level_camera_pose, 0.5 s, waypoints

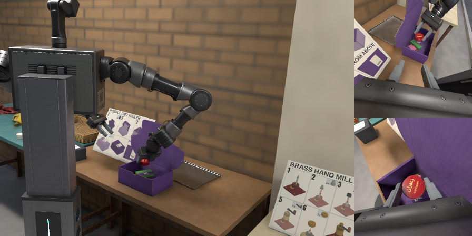R -141 660 1607, -32 72 61, 89 -1 46, 57. L -356 561 1731, 72 62 -32, -41 0 -91, 45. Base. Camera 787, 1 25 97, 100 -5 0
R465665652468572561589499546057 L411640683572562468459500409045 B500500500

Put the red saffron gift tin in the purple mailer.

R465675651468572561589500546049
